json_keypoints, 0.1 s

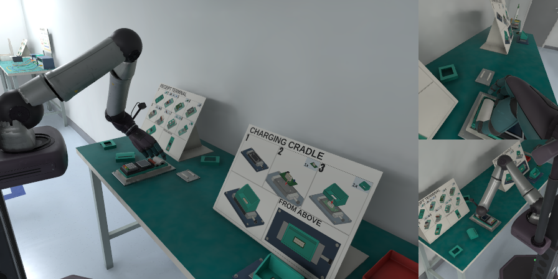R 501 108 63, 51 8 -86, 15 -99 0, 43, tips 15 7 125, 15 87 125, 6 43 71, -9 41 62, -22 40 55. Base. Camera 93 -976 583, 48 80 -37, 86 -51 0
{"arm": {"points": [440.7, 99.0, 166.5, 496.7, 139.5, 63.3, 506.3, 76.9, 63.4], "thumb": [15.0, 6.6, 124.6], "index": [14.9, 86.9, 125.4], "middle": [6.4, 43.1, 71.3], "ring": [-9.5, 40.7, 62.0], "little": [-21.6, 39.7, 55.4]}, "base": [0.0, 0.0, 0.000]}

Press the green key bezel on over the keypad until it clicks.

{"arm": {"points": [479.0, 80.8, 203.1, 527.3, 131.0, 97.3, 557.6, 56.6, 106.9], "thumb": [15.1, -5.0, 124.5], "index": [14.9, 99.3, 125.4], "middle": [6.4, 43.4, 73.1], "ring": [-9.4, 40.6, 63.2], "little": [-21.6, 38.7, 59.4]}, "base": [-0.1, -0.1, 0.000]}
